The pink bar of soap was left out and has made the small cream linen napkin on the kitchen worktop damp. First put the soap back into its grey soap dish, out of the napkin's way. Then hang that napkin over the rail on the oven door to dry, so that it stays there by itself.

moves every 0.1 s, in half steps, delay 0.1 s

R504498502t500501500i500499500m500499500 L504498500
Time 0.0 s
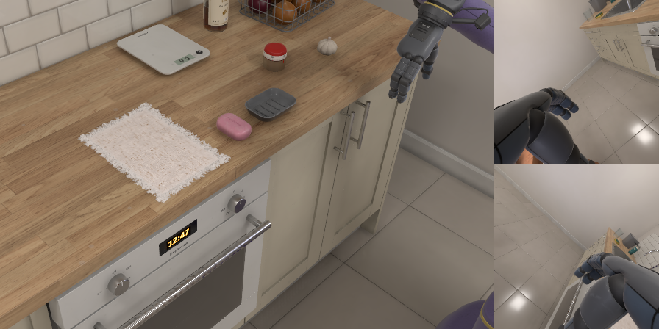C541 R587666507501600500431500428083t517489604i526592607m507592607e614657590 L645675425500600501568500573083t517511604i526408607m507408607e720643395

R488500509t500504501i500495500m500495500
R465502522501500503500
R441504534504500505500t500504501i500499500m500499500
R426508544506500506500t500509502i500497501m500499501
R416510550504500505500t500502501i500498500m500498500
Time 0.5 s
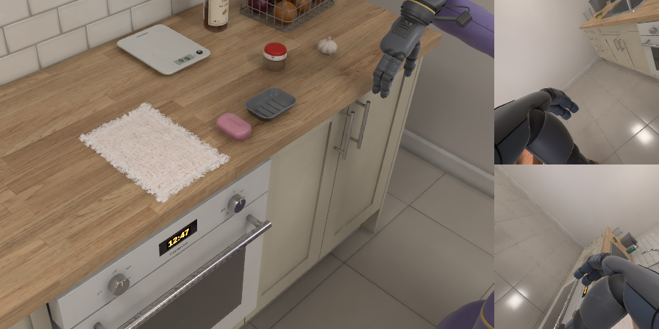C541 R575667514499600502431500428078t517495606i526588607m507588607e613664589 L645675425500600500568499573083t517511604i526408607m507408607e720643395

R415510552504500505500
R413510551505500507500
R413510551505500507500
R415510552506500506500
R415510552506500506500
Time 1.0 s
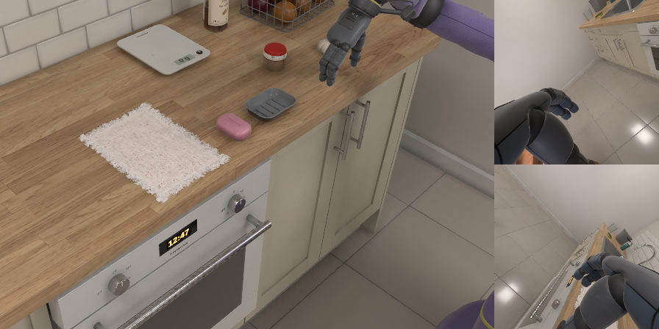C541 R551671527495600506431501427075t517495606i526586607m507586607e612664589 L645675425500600501568499573083t517511604i526408607m507408607e720643395

R414510549505500507500
R414510549505500507500
R417512548505500507500
R417512548504500505500
R427508542504500505500
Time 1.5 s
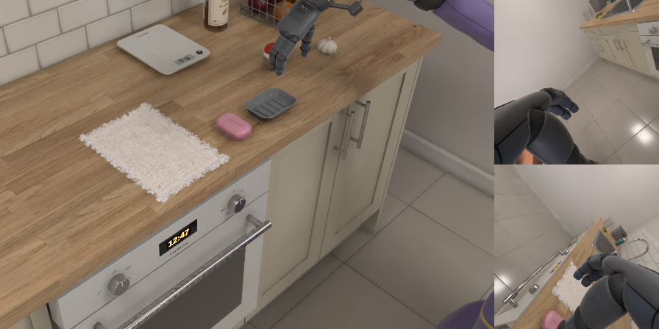C541 R527675541490599510431501427075t517495606i526586607m507586607e611651582 L645675425500600500568500573083t517511604i526408607m507408607e720643395

R441506534
R465504522503500504500
R488500509
hold
hold
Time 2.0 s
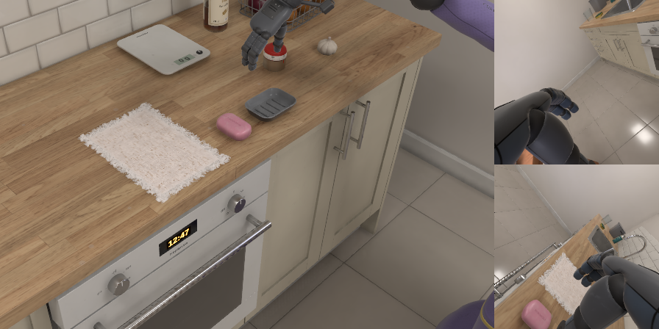C541 R517676546488598512431500427075t517495606i526586607m507586607e607648575 L645675425500600500568499573083t517511604i526408607m507408607e720643395

hold
hold
R506496501
R509494500
R511494501
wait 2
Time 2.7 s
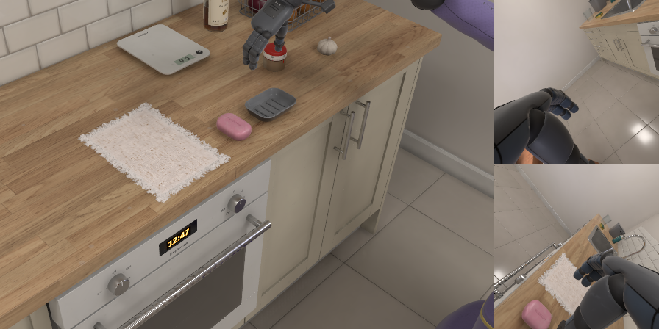C541 R518676546487598512431500427075t517495606i526586607m507586607e608648575 L645675425500600501568499573083t517511604i526408607m507408607e720643395

hold
L503498499
R503504499e496512495 L503506499e490524497
R503518499e493528496 L503520499e484548491
R503534499e492542498 L501534498e479564489
R503540499e493552501 L501542498e477572488
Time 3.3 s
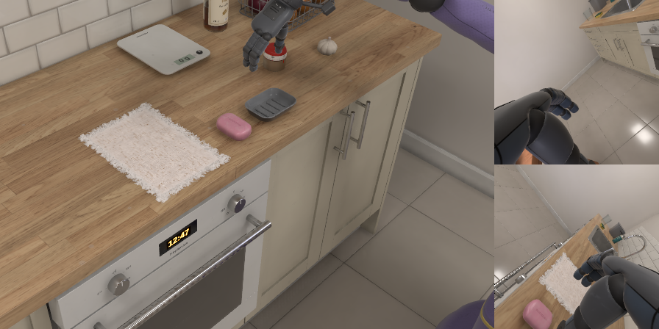C541 R518678546488598512431500427075t517495606i526586607m507586607e607651576 L645677425500600501568499573083t517511604i526408607m507408607e719648394

R503546499e492558502 L503548499500500500500e477576488
R504544500500500500500e494554503 L503546499e479570489
R504536500e494546499 L502538501e482558490
R504532500e494546499 L503536499e482554490
R504534500e494546499 L504534500e482554490
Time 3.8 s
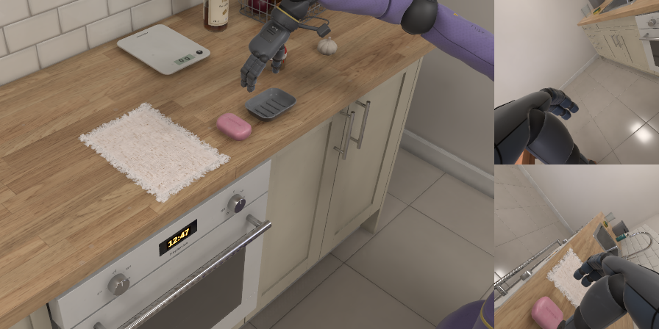C541 R517691546488598512431501427075t517495606i526586607m507586607e606665577 L645690424500600501568499573083t517511604i526408607m507408607e713666390

R504532500e494544499 L504532500e483550493
R506528501e495542497 L503530499e483546493
R506536501e494550499 L503538499e481554492
R504538500e492554498 L504538502e480554491
R504534500e491554495 L504536502e481552492
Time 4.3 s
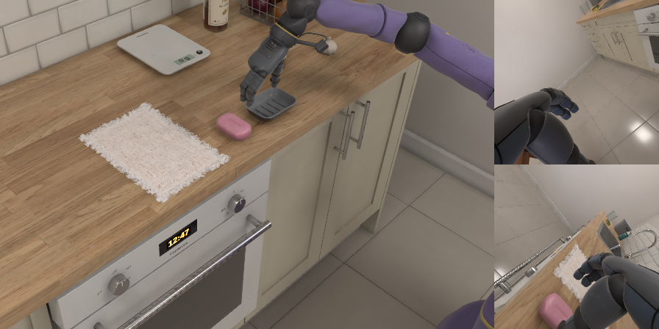C541 R518701546488599512431501427075t517495606i526586607m507586607e605679578 L645700424500600501568499573083t517511604i526408607m507408607e709680388

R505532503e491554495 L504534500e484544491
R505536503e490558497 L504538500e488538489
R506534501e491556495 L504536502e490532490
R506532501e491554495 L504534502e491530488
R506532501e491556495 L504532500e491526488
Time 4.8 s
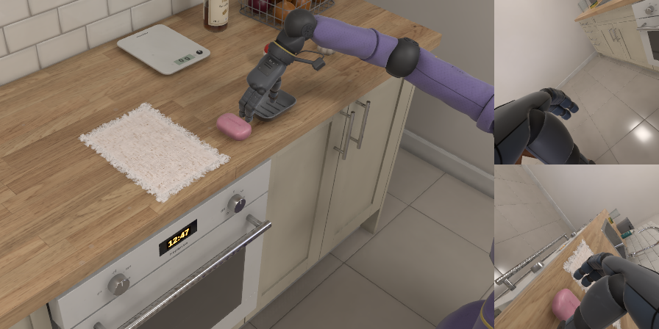C541 R518712546488599512431501427075t517495606i526586607m507586607e602695577 L645711424501600501568499573083t517511604i526408607m507408607e705691385

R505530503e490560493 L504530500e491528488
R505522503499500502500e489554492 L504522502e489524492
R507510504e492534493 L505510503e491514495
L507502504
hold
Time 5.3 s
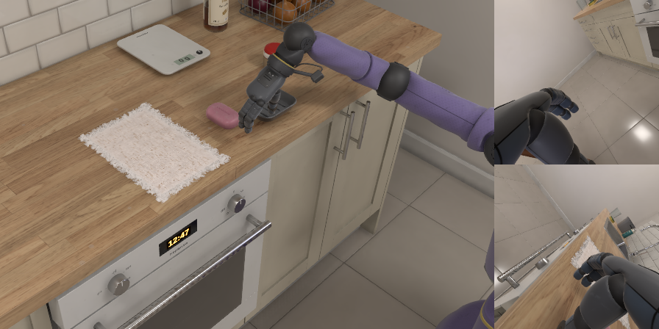C541 R518719546487599512431500427075t517495606i526586607m507586607e600710576 L645718424501600501568499573083t517511604i526408607m507408607e702697383

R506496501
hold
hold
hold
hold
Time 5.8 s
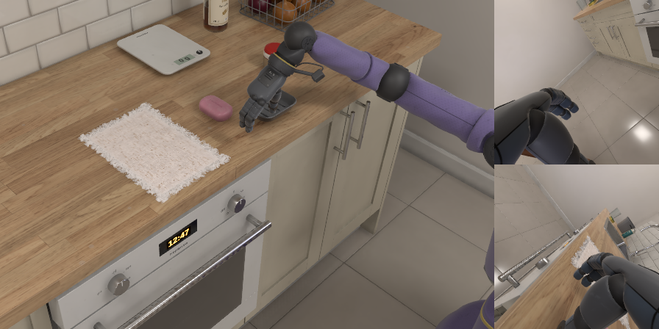C541 R518719546488599512431500427075t517495606i526586607m507586607e600710576 L645718425501600501568499573083t517511604i526408607m507408607e702697383

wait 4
R485496515507500508500
R466496529513500514500
R450496541517500518500
R442496548520500522500
R438496551523500524500
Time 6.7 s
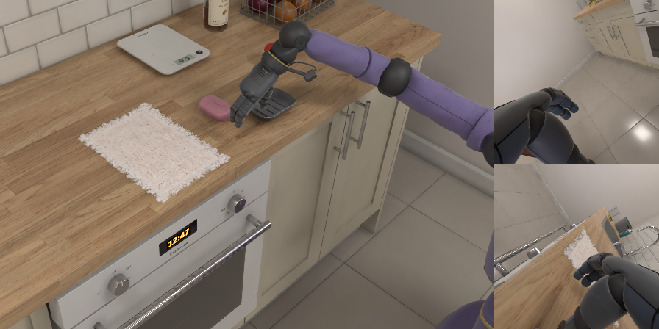C541 R511719552479596519431500427075t517495606i526586607m507586607e600705575 L645718425501600501568499573083t517511604i526408607m507408607e702697383

R440498547522500523500
R450508541517500518500
R461518534513500514500
R480526521507500508500
R493528510
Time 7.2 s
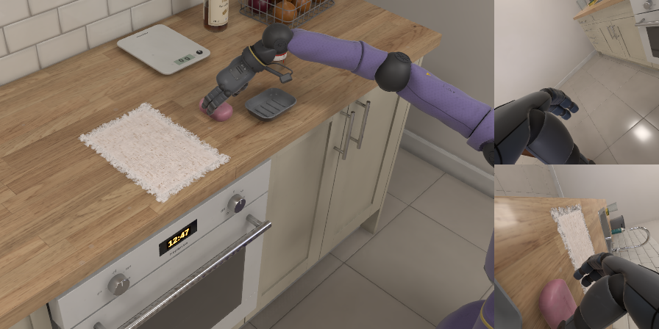C541 R495721564463586535431500427075t517495606i526586607m507586607e597698568 L645718425501600501568499573083t517511604i526408607m507408607e702697383

R501516503
R504502500
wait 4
R505496498
hold
hold
R507494499
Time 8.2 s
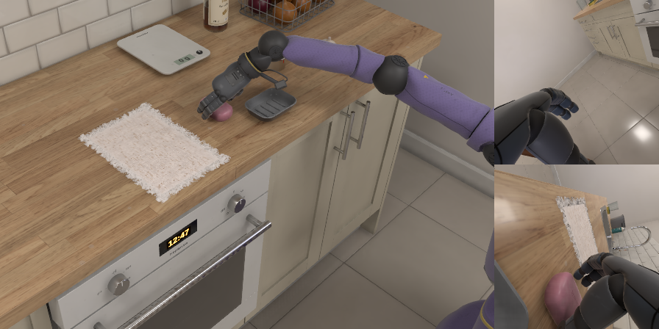C541 R493725566462585536431500428075t517495606i526586607m507586607e596700568 L645718425501600501568499573083t517511604i526408607m507408607e702697383

hold
R507498499
R504502500
R504506500
R505506498
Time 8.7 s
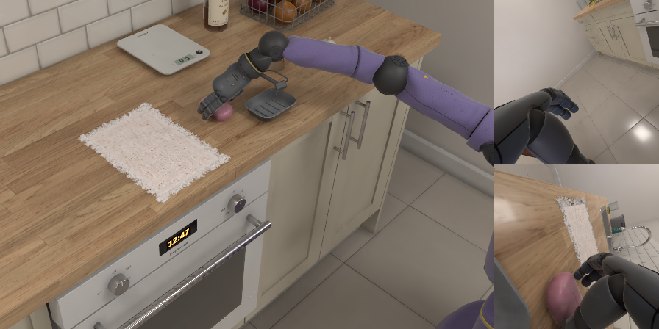C541 R493726566462585536431500428075t517495606i526586607m507586607e596700568 L645718425501600501568499573083t517511604i526408607m507408607e702697383

R507508499
R506508501
R506508501
R505506498
R504496500500500500500
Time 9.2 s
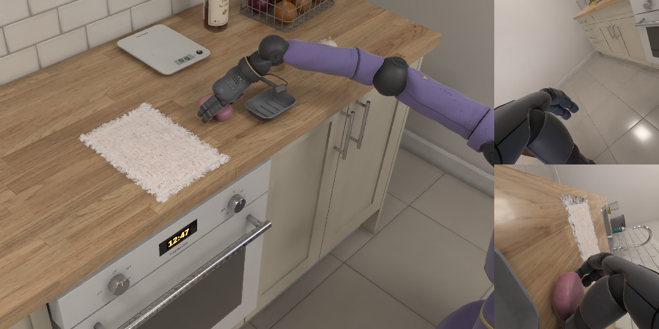C541 R493728565461585536431499428075t517495606i526585607m507585607e597702569 L645718425500600501568499573083t517511604i526408607m507408607e702697383

Ri500501500
hold
R507496499
hold
hold
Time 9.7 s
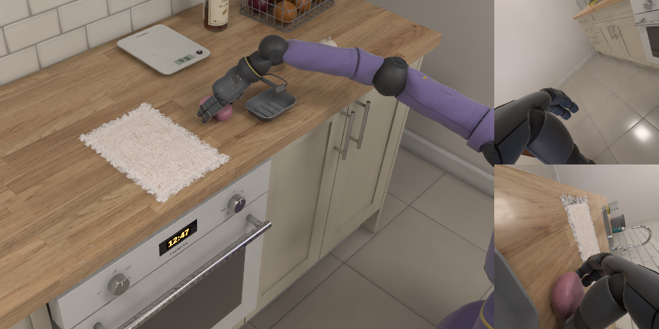C541 R493728565462585536431499428075t517495606i526586607m507586607e596701569 L645718425501600501568499573083t517511604i526408607m507408607e702697383

R507496499502500501500i500498500m500498500
R507494499t500510500i500488500m500488500
R506492501
Rt500509499i500488500m500488500
R504492500t500507499i500495500m500495500
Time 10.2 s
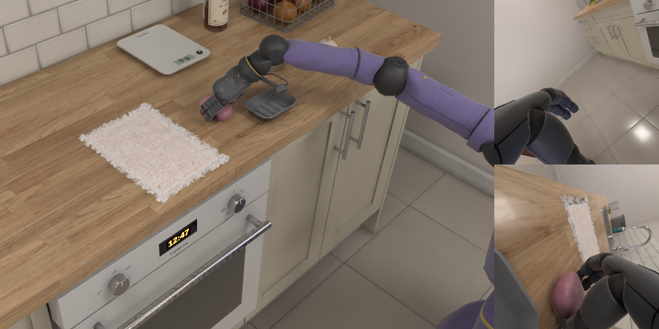C541 R493727566461585537431500428055t517504606i526575607m507575607e597701569 L645718425501600501568499573083t517511604i526408607m507408607e702697383

Rt500499500i500495500m500500499
Rt500502500i500499500m500499500
Rt500506500i500496499
Rt500511500i500494499m500498500
Rm500497500
R507496499t500510500i500492499m500495500
